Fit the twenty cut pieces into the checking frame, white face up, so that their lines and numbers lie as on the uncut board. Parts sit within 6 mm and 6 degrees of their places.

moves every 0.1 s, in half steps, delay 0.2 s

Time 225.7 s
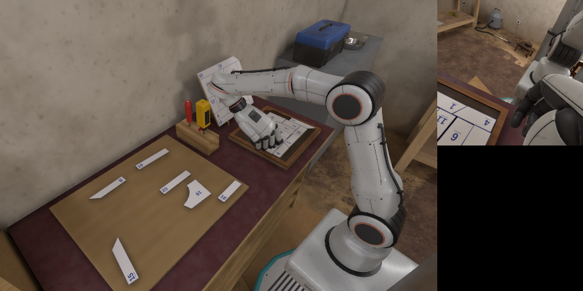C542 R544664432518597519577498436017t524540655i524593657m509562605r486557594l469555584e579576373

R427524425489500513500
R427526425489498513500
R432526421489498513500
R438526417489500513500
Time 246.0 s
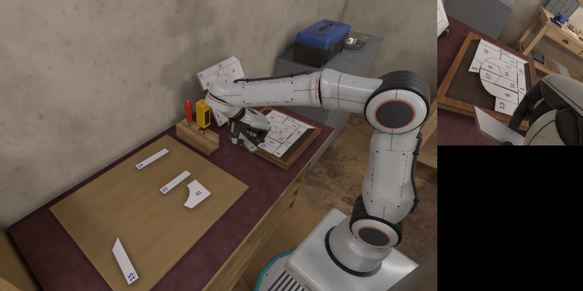C542 R531661432496600502588502548011t525544655i525589656m509564589r485561579l469559572e590568357

R588500534500538498500
R588500534500540498500
R586500534500538496500
R586500536500538496500
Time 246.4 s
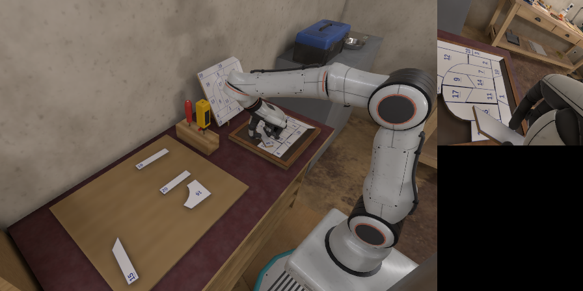C542 R549661439496600502598503522011t525544655i525589656m509564589r485561579l469559572e593568359

R585500538500540498500
R583502540500538498500
R583504540500538498500
R583506540500538498500
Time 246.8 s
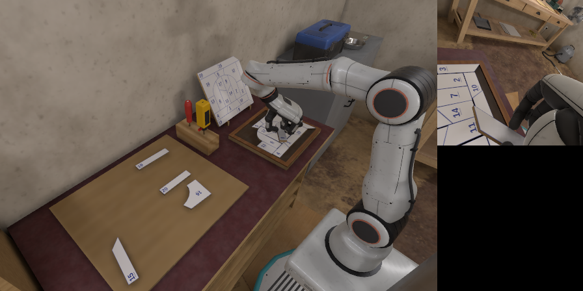C542 R567660447497600503600503493011t525544655i525589656m509564589r485561579l469559572e595568363

R581508540500538498500
R579516540500538498500
R577524542502538498500
R570534537502536498500
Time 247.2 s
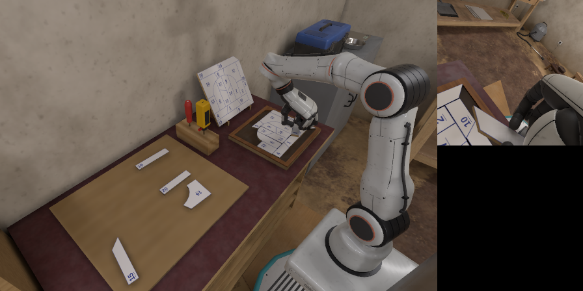C542 R584662456498600503594502465011t525544655i525589656m509564589r485561579l469559572e597570371

R560548530502534498500
R543554521500530498500
R521548512500520498500
R506532502
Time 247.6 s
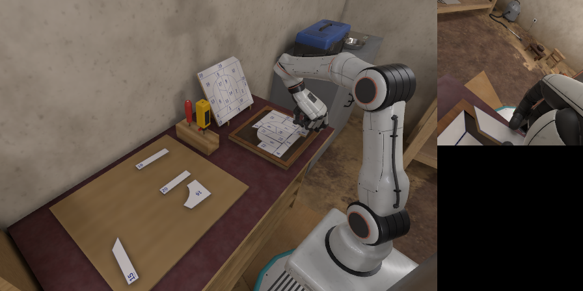C542 R599671464500600503581502441011t525544655i525589656m509564589r485561579l469559572e598574382

R502512498502502500500
hold
hold
hold
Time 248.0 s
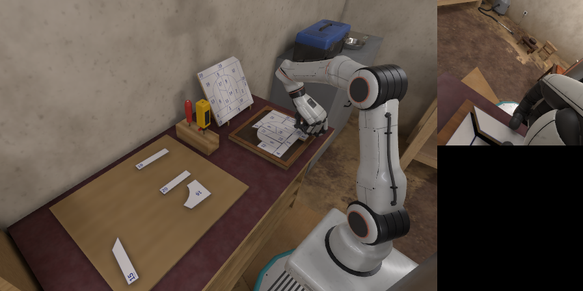C542 R600677465500600503576502436011t525544655i525589656m509564589r485561579l469559572e598577388

hold
R498498498
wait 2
Rt501513494i502490496
hold
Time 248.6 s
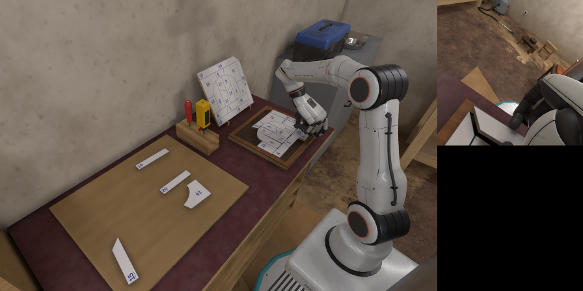C542 R600677465500600503577502436011t525544655i525589656m509564589r485561579l469559572e598577387

R500500498
R498504496504502496500
R498510496506504494500
R498508498
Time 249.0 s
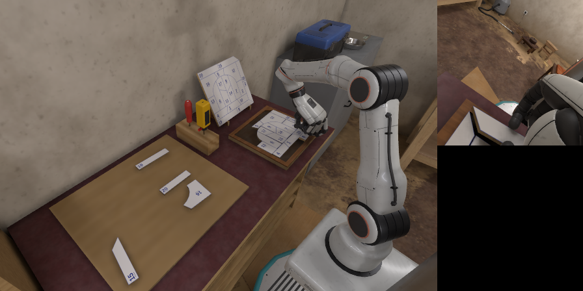C542 R600677465500600503577502436010t525545654i526589657m509564589r485561579l469559572e598577387

R500506498
R500504498
R500506498
R498502502
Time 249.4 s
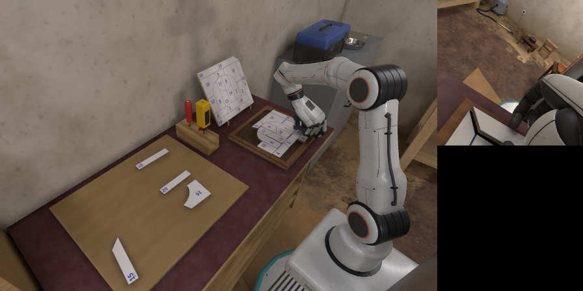C542 R600679465503600506575502434010t524545654i526589657m509564589r485561579l469559572e598577387

R496500504
R498500502
R500502498
R500502498
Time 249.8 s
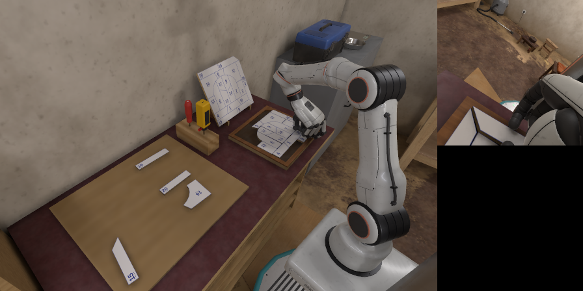C542 R599680466503600506575502434010t525545654i526589657m509564589r485561579l469559572e597577388

R500502498
R502500498
R502500496t501509496i501491496
Rt500503499i500497499
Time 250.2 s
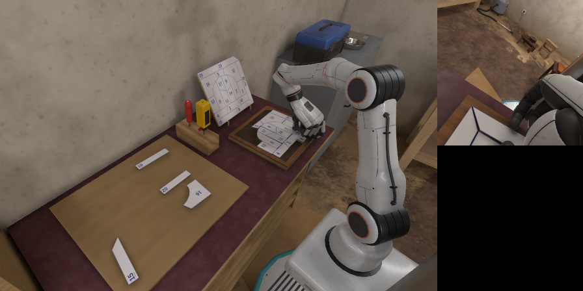C542 R599680466503600506575502434010t525545654i526589657m509564589r485561579l469559572e597578388

Rt500499500i500501500
R502498498i500502500
Rt500498500i500503500
hold
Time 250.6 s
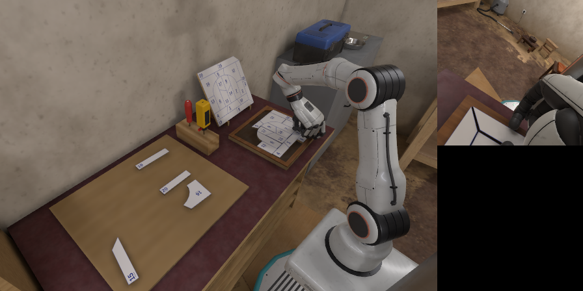C542 R599681466503600506575502434011t525545654i525589657m509564589r485561579l469559572e597578388

hold
Rt500499500m500498507r501497504l501498505
Rm500497510r501496506l500498504
Ri499500500m500498511r500497509l501497508
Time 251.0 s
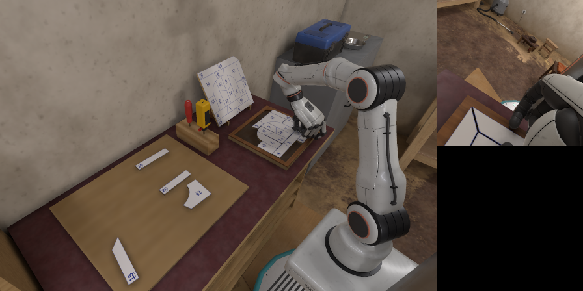C542 R599680466503600506575502434014t525543654i525592657m509564589r485561579l469559572e597578388

Rm499500508l500499505
R498496498m499500506r500499504l500500504
R492482493r500500503l501500502
R481466489500498500500r500500503l501499503
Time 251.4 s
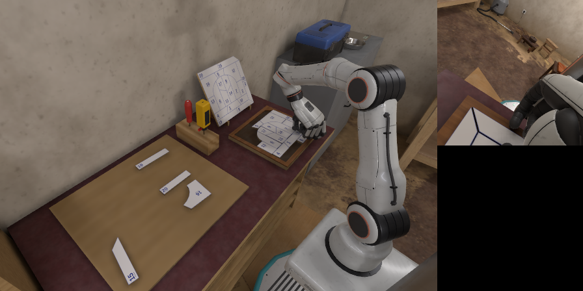C542 R599680466503600506575502434013t525542654i524592657m509561602r486557589l469556580e597578388

R454460473500492500500m500501501r500500503l501500502
R425468458500484500500t500497500i500502499r500500502l500500502
R407480449500474500500t499491500i499508499
R404488447498466500500t499490501i499508500
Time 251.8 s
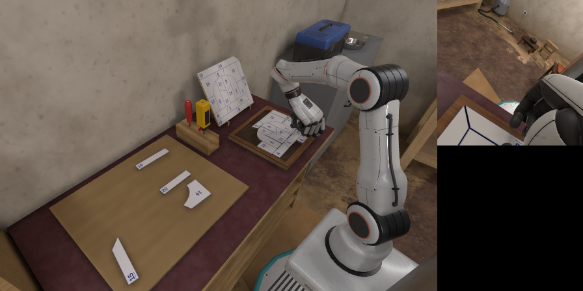C542 R594675463502600506577502436013t525542654i524592657m508561605r486557593l470556584e596576384

R404494445498464500500t499493500
R402496445498462502500l501500500
R404496447498462502500
R404494447498464502500
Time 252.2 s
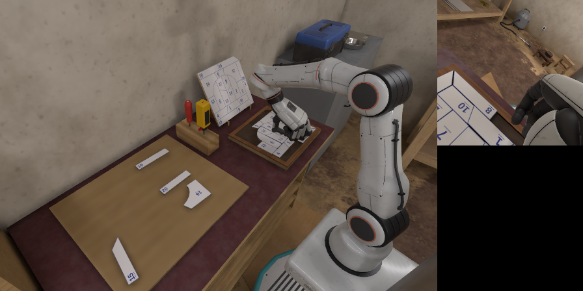C542 R573672452502600507590501456027t524532655i523601657m508562605r486557594l469556585e591572375

R404494447498464502500
R404492447498464502500
R403492449496462504500
R403494449496464504500
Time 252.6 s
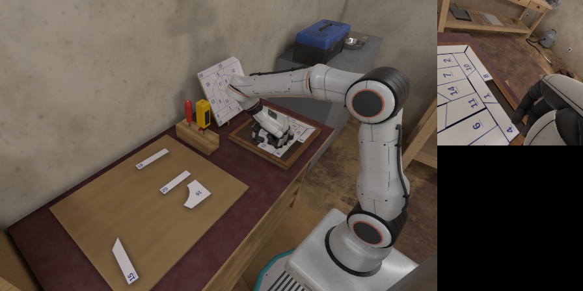C542 R552671440500600506598501482028t524532654i523601657m508562605r486557594l470556585e587571368

R404494447498464502500
R404496445498462502500
R404502445498462502500
R404504447498464504500
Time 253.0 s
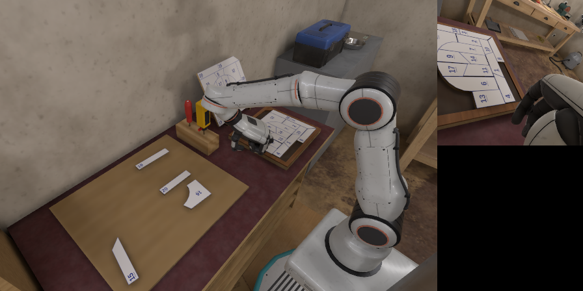C542 R531669428499600504599500510028t524532654i523601657m508562605r486557594l470556585e581572364

R406508447498464504500
R408512447498462502500
R406516445498462502500
R406520445498464502500
